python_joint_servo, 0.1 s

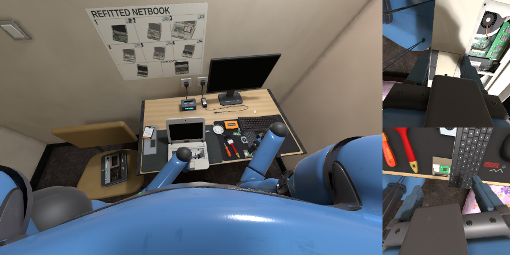R joints 38 -1 112 0 -112 -58, 348 -428 866, 0 0 -100, 34 -94 0, 94. L joints -44 -10 108 -1 -98 133, 295 15 792, 1 0 -100, 100 -1 1, 58. Torso joints 705. Base. Head -5 60. Camera 96 -5 1614, 49 -4 -87, -8 -100 0
right.servo_j([0.671, -0.011, 1.960, 0.003, -1.949, -1.015])
right.gripper.move(0.094)
left.servo_j([-0.761, -0.175, 1.892, -0.013, -1.708, 2.324])
left.gripper.move(0.058)
torso.move(0.705)
base.move(0.000, 0.000, 0.000)
head.move(-0.081, 1.051)

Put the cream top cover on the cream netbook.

left.servo_j([-0.761, -0.175, 1.881, -0.013, -1.698, 2.333])
left.gripper.move(0.040)
